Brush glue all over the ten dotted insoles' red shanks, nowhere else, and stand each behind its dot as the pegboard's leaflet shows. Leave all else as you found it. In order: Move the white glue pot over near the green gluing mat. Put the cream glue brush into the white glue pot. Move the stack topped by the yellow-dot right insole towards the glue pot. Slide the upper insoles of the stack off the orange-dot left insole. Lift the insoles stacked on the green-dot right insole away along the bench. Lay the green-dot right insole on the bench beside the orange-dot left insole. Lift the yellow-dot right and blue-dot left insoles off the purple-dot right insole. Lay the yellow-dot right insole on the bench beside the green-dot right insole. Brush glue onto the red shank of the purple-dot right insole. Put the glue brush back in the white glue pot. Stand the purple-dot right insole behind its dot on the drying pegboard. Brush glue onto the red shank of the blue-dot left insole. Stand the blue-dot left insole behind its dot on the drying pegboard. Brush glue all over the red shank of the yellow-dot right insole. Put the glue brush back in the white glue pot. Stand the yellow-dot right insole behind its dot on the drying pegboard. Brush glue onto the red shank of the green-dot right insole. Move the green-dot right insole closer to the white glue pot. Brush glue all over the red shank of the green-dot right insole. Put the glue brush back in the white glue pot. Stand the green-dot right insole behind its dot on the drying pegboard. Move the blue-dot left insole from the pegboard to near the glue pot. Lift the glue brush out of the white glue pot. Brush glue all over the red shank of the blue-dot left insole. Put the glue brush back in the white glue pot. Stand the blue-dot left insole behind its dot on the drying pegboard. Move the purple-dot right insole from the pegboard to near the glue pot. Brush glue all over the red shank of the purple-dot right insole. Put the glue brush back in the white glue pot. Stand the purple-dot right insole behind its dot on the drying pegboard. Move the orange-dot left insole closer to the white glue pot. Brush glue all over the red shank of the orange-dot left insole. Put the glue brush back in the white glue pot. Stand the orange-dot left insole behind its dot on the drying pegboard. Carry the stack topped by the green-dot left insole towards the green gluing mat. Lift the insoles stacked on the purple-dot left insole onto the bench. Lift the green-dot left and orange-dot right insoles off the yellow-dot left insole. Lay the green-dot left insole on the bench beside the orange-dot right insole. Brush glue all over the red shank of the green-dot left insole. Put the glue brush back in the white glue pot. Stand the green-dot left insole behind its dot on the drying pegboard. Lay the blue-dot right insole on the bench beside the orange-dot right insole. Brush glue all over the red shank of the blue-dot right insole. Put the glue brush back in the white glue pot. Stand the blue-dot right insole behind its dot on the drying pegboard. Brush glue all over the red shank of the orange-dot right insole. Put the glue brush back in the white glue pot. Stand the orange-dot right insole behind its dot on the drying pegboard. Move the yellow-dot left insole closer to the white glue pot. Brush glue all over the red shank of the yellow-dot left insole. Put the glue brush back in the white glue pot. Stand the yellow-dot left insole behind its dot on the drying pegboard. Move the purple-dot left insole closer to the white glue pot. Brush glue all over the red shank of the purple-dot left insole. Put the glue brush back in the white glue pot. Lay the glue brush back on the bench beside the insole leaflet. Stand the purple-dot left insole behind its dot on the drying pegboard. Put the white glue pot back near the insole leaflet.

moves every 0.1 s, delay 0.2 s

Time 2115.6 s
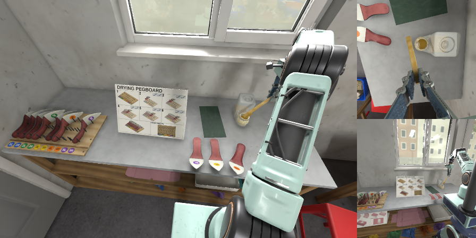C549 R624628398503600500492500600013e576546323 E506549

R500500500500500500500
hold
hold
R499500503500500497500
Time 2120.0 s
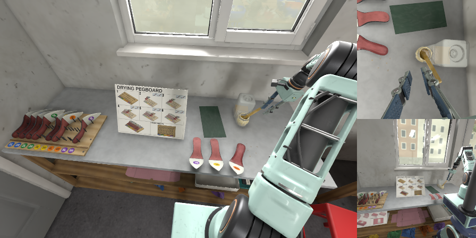C549 R621645388479596519491479597028e586542314 E506549

R478516441515497520500
R479519441516497520500
R479522442516497520500
R479525443516497519500
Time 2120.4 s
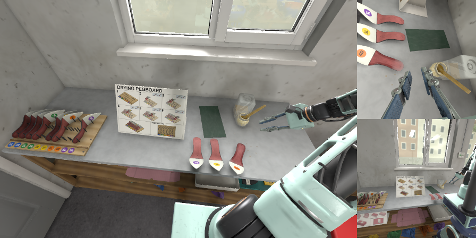C549 R613649366456583536495458591028e598533292 E506549

R479528443516498519500
R481529446515498518500
R481532446515498517500
R482533449514498516500
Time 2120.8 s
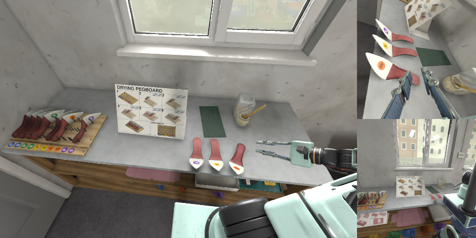C549 R603661338433553553510436576028e616544273 E506549

R483535452513498515500
R486530462510499512500
R491521475506499507500
R494513487503499504500
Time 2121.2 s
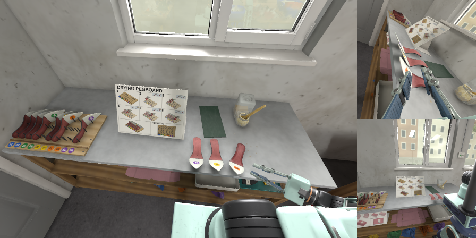C549 R596675316423523560525425561028e630572256 E506549

hold
R500501499
hold
hold
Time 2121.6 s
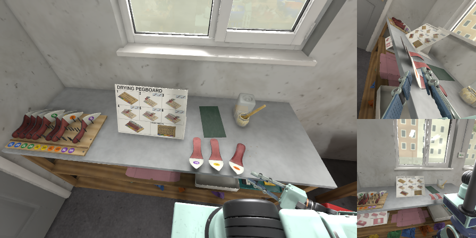C549 R594680311422516560529424558028e633583251 E506549

hold
hold
R501500500
hold
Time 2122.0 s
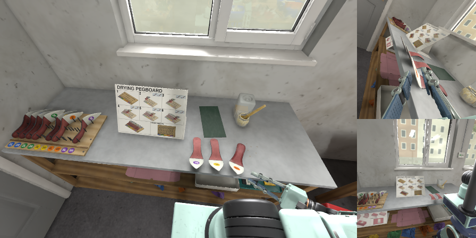C549 R594680311422517560529424558028e633583251 E506549

hold
R500500501500500500497
R497503503
R493506506
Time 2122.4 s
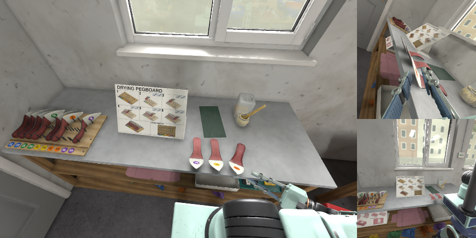C549 R594680311422517560528424558028e633583251 E506549

R488508509
R485509511
R484508512
R485505512
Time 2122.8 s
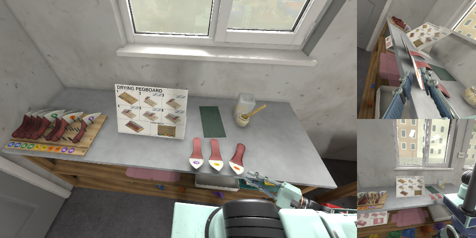C549 R591682314422516560529424558025e633585253 E506549

R487503511
R490502508
R494501504
hold
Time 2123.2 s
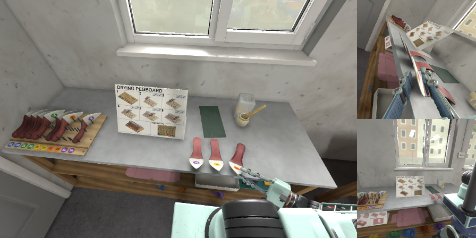C549 R585684318422516560529424558025e633587255 E506549

hold
R501500500500500500475
hold
R500500500
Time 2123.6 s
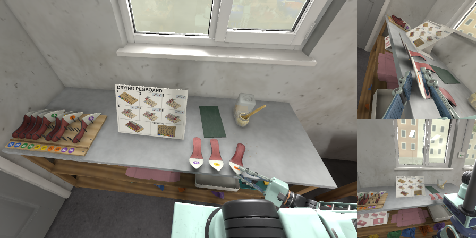C549 R583685319422517560529424558025e633588256 E506549

hold
hold
hold
hold
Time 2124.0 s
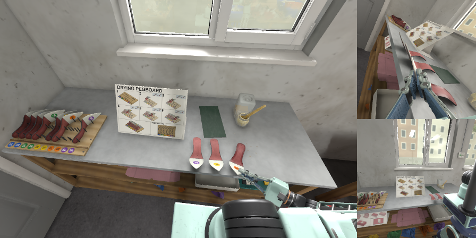C549 R583685319422517560529424558004e633588256 E506549

hold
hold
R500493500
R500483500
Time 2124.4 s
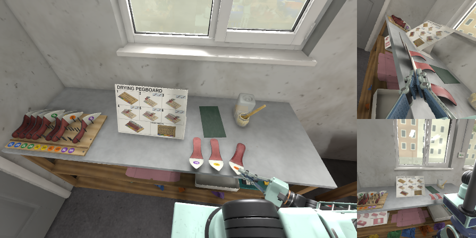C549 R583685319422517560529424558003e633588256 E506549

R500470500
R500458500
R500452500e490456492
R500454500
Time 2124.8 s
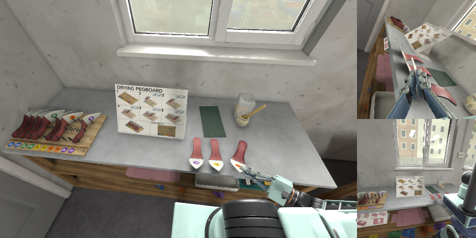C549 R583677319422517560528424559003e632580255 E506549

R500464500
R500478501
R500490500
hold
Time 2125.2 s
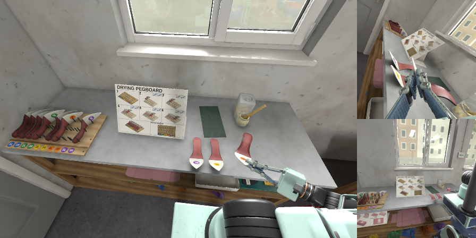C549 R584657319422518560528424559003e628562253 E506549

hold
hold
hold
B500501500
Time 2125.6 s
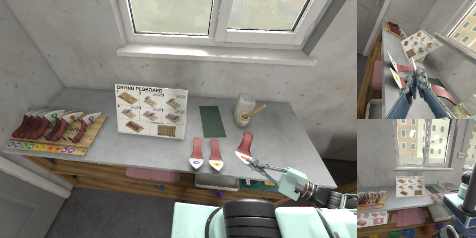C549 R583656319422516560529424558003e627560252 E506549

B500504500
B500508500
B500511500
B500514500
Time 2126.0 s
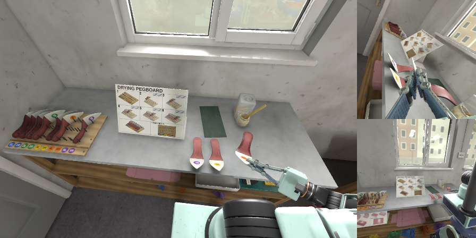C549 R583656319422517560529424558003e627560252 E506549

B500517500
B500519500
B500522500
B500525500
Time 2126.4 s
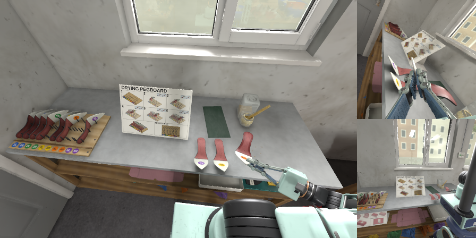C549 R583656319422517560529424558003e628560252 E506549

B500527500
B499528500
B499531500
B500533500
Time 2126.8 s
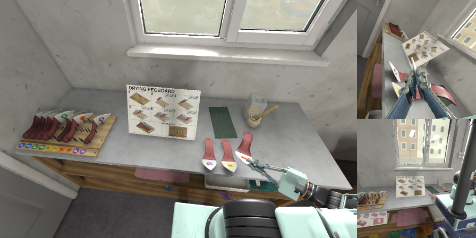C549 R583656319422517560529424558003e629560252 E506549

B500534501
B500535501
R500500500 B500537500
B500538500
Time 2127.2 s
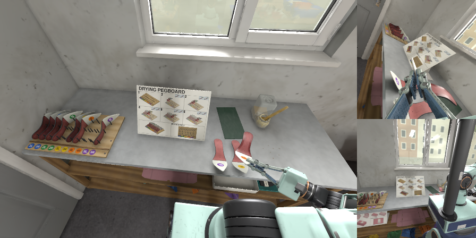C549 R583656319422517560529424558003e629560252 E506549

B500538500
B500538500
B499539500
B499539500
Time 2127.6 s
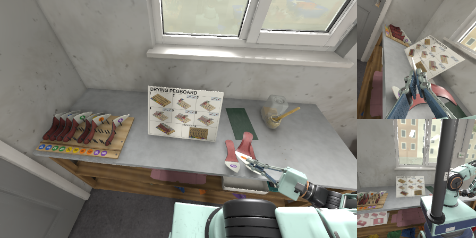C549 R583656320422517560529424558003e629560252 E506549

B500538500
B500537500
B500536500
B500536500
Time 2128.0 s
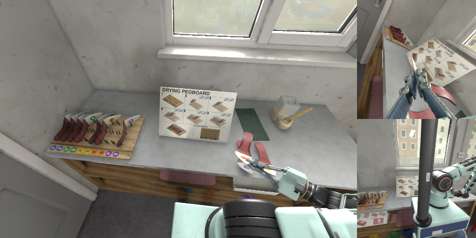C549 R583656319422517560529424558003e629560252 E506549

B500534501
B500533501
B499531500
B499529500
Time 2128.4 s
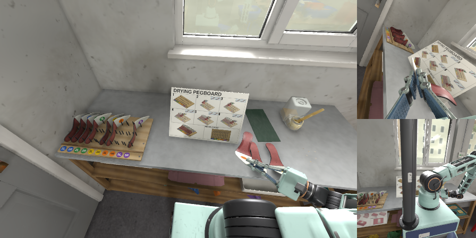C549 R583656319422517560529424558003e629560252 E506549

B500527500
B500524500
B500522500
B500519500
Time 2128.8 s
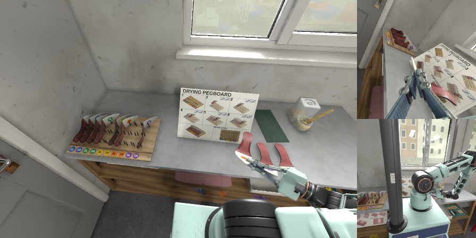C549 R583656319422517560529424558003e628560252 E506549

B500517500
B500514500
B500510500
B500507500
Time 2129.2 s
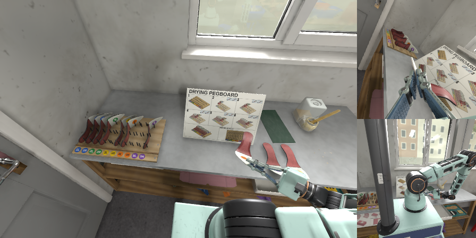C549 R583656319422517560529424558003e628560252 E506549

B500504500
hold
hold
R495497507503499496500
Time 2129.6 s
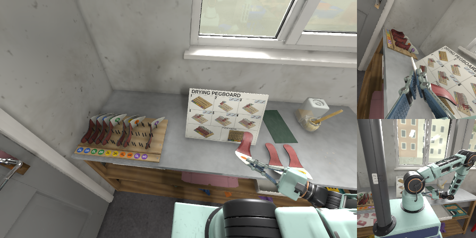C549 R583656319422517560528424558003e627560252 E506549

R487494516506497491500
R475491528510494483500
R467489537514492477500
R463488539516490474500
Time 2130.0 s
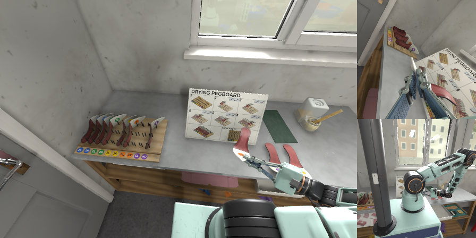C549 R579654324422520559519418554003e626558254 E506549

R461489538517489473500
R461491537517488474500
R460492536517486474500
R461493535517484475500
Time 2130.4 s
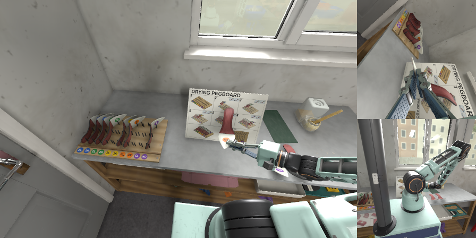C549 R562649341423537553477408531003e620547261 E506549

R461494533516483475500
R460495532516483476500
R459495532516482477500
R460496531515480478500
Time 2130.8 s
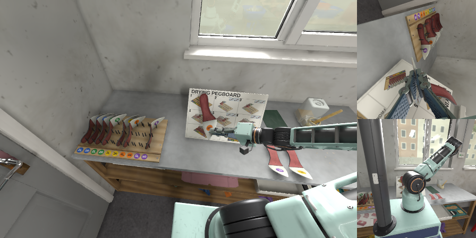C549 R545647355428553545440420498003e614541271 E506549

R460497530514478478500
R459498528514478479500
R459499527513477479500
R460500526513476480500
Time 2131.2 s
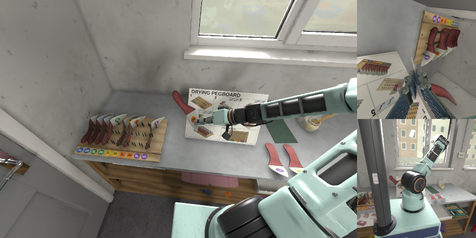C549 R526646368435566536425448460003e603535288 E506549

R459501524512476481500
R459502523511474482500
R460502522510474483500
R459503521509473483500
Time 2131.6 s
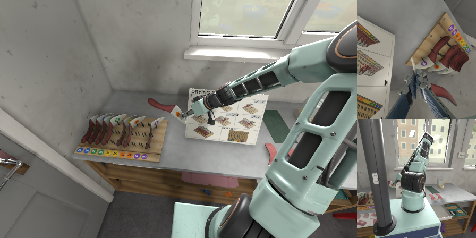C549 R510646377443577528433476430003e580529304 E506549

R459505518509472484500
R458506517508471485500
R459507517507471486500
R459508516506471487500
